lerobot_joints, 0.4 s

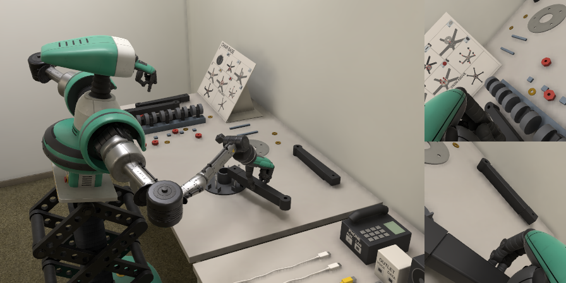R joints 50 76 -36 119 67 -62 22, 523 -287 77, 1 -1 -100, 96 29 0, 26, tips 15 27 124, 24 67 125, 7 67 125, -11 43 56, -22 42 51. L joints 88 128 -66 124 115 -58 -19, 352 463 182, 1 1 -100, -97 26 -1, 0, tips 21 -44 80, 18 -48 124, 6 -43 74, -10 -40 66, -23 -39 60. Torso joints 165. Base. Camera -97 -1513 954, 31 83 -46, 93 -37 -3
{"right_j1.pos": 49.7, "right_j2.pos": 76.0, "right_j3.pos": -35.9, "right_j4.pos": 119.0, "right_j5.pos": 66.5, "right_j6.pos": -62.1, "right_j7.pos": 22.4, "right_grip.pos": 27, "right_thumb_x.pos": 14.9, "right_thumb_y.pos": 26.7, "right_thumb_z.pos": 124.2, "right_index_x.pos": 24.0, "right_index_y.pos": 67.3, "right_index_z.pos": 125.4, "right_middle_x.pos": 6.5, "right_middle_y.pos": 67.4, "right_middle_z.pos": 125.2, "right_ring_x.pos": -10.5, "right_ring_y.pos": 42.6, "right_ring_z.pos": 55.6, "right_little_x.pos": -22.1, "right_little_y.pos": 41.8, "right_little_z.pos": 50.8, "left_j1.pos": 87.6, "left_j2.pos": 127.8, "left_j3.pos": -66.5, "left_j4.pos": 124.3, "left_j5.pos": 114.9, "left_j6.pos": -57.7, "left_j7.pos": -19.1, "left_grip.pos": 0, "left_thumb_x.pos": 20.9, "left_thumb_y.pos": -44.3, "left_thumb_z.pos": 80.1, "left_index_x.pos": 17.6, "left_index_y.pos": -47.5, "left_index_z.pos": 124.5, "left_middle_x.pos": 6.3, "left_middle_y.pos": -43.2, "left_middle_z.pos": 73.9, "left_ring_x.pos": -10.1, "left_ring_y.pos": -40.1, "left_ring_z.pos": 66.0, "left_little_x.pos": -22.5, "left_little_y.pos": -39.0, "left_little_z.pos": 60.2, "t1.pos": 165.2, "forward.pos": 0.0, "left.pos": 0.0, "turn_left.pos": 0.0}

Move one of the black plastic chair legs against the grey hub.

{"right_j1.pos": 49.2, "right_j2.pos": 75.6, "right_j3.pos": -36.5, "right_j4.pos": 119.1, "right_j5.pos": 64.8, "right_j6.pos": -61.8, "right_j7.pos": 22.6, "right_grip.pos": 11, "right_thumb_x.pos": 18.0, "right_thumb_y.pos": 56.7, "right_thumb_z.pos": 113.2, "right_index_x.pos": 21.8, "right_index_y.pos": 51.4, "right_index_z.pos": 120.4, "right_middle_x.pos": 5.8, "right_middle_y.pos": 53.5, "right_middle_z.pos": 119.3, "right_ring_x.pos": -10.7, "right_ring_y.pos": 42.8, "right_ring_z.pos": 55.3, "right_little_x.pos": -21.7, "right_little_y.pos": 41.8, "right_little_z.pos": 50.8, "left_j1.pos": 87.6, "left_j2.pos": 127.8, "left_j3.pos": -66.5, "left_j4.pos": 124.4, "left_j5.pos": 114.9, "left_j6.pos": -57.7, "left_j7.pos": -19.2, "left_grip.pos": 0, "left_thumb_x.pos": 20.9, "left_thumb_y.pos": -44.4, "left_thumb_z.pos": 80.0, "left_index_x.pos": 17.6, "left_index_y.pos": -47.4, "left_index_z.pos": 124.5, "left_middle_x.pos": 6.1, "left_middle_y.pos": -42.8, "left_middle_z.pos": 74.6, "left_ring_x.pos": -10.2, "left_ring_y.pos": -40.3, "left_ring_z.pos": 65.7, "left_little_x.pos": -22.5, "left_little_y.pos": -39.0, "left_little_z.pos": 60.1, "t1.pos": 165.2, "forward.pos": 0.0, "left.pos": 0.0, "turn_left.pos": 0.0}
